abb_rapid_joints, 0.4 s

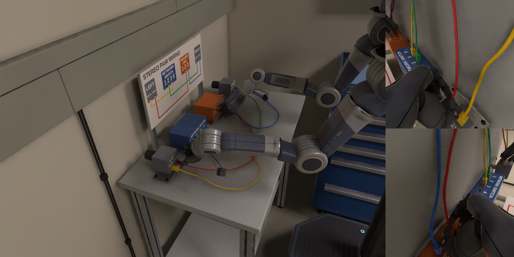R joints -6 31 4 65 26 -57 -120, 657 -116 33, 76 -19 -62, -2 95 -31, 0, tips 20 35 105, 19 55 107, 7 45 64, -10 41 58, -21 41 52. L joints 13 36 9 62 31 -70 -142, 654 304 46, 76 24 -60, 0 93 37, 0, tips 19 -35 105, 19 -54 107, 7 -44 68, -10 -41 60, -22 -40 54. Torso joints 652. Base. Camera 207 966 736, 42 -72 -56, -89 -45 -9
T_ROB_R: MoveAbsJ [-5.9,31.1,3.6,64.9,26.1,-57.1,-119.6], vmax, fine, tool0;
T_ROB_R: g_MoveTo 0.0;
T_ROB_R: Set_thumb [19.6,35.2,105.4];
T_ROB_R: Set_index [19.2,54.6,106.7];
T_ROB_R: Set_middle [6.7,44.8,64.3];
T_ROB_R: Set_ring [-10.1,40.9,58.0];
T_ROB_R: Set_little [-21.3,40.8,52.4];
T_ROB_L: MoveAbsJ [13.4,35.6,9.4,61.7,31.2,-70.2,-141.8], vmax, fine, tool0;
T_ROB_L: g_MoveTo 0.0;
T_ROB_L: Set_thumb [18.9,-35.5,105.4];
T_ROB_L: Set_index [19.0,-53.7,107.1];
T_ROB_L: Set_middle [6.7,-43.6,67.9];
T_ROB_L: Set_ring [-9.7,-41.2,60.5];
T_ROB_L: Set_little [-21.6,-40.4,54.4];
Set_torso [651.5];
Set_base [0.0,0.0,0.0];

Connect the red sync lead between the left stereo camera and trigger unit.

T_ROB_R: MoveAbsJ [-5.6,33.6,3.6,61.1,26.6,-55.7,-120.6], vmax, fine, tool0;
T_ROB_R: g_MoveTo 0.3;
T_ROB_R: Set_thumb [18.8,44.3,101.2];
T_ROB_R: Set_index [20.3,45.7,102.6];
T_ROB_R: Set_middle [6.7,45.2,62.9];
T_ROB_R: Set_ring [-9.9,41.5,56.8];
T_ROB_R: Set_little [-21.1,41.3,51.8];
T_ROB_L: MoveAbsJ [13.2,38.0,9.2,57.8,31.2,-68.3,-142.5], vmax, fine, tool0;
T_ROB_L: Set_thumb [18.1,-42.3,103.1];
T_ROB_L: Set_index [20.0,-47.6,104.8];
T_ROB_L: Set_middle [6.7,-43.6,65.3];
T_ROB_L: Set_ring [-10.6,-42.3,57.7];
T_ROB_L: Set_little [-21.5,-41.2,52.5];
Set_base [0.3,0.0,0.0];
